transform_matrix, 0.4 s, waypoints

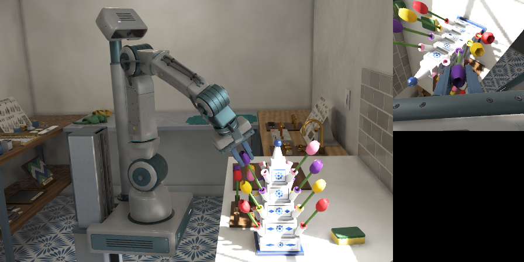R 403 -137 1249, 35 41 -85, -78 -37 -50, 24. Base. Camera 477 -1297 1608, -18 96 -23, 98 17 -4
matrix: 0.517 -0.783 0.346 0.403 -0.835 -0.372 0.406 -0.137 -0.189 -0.498 -0.846 1.249; gripper: 0.024
base: 0.000 0.000 0.000

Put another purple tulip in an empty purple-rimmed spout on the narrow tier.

matrix: 0.521 -0.786 0.333 0.415 -0.833 -0.383 0.400 -0.122 -0.187 -0.486 -0.854 1.221; gripper: 0.021
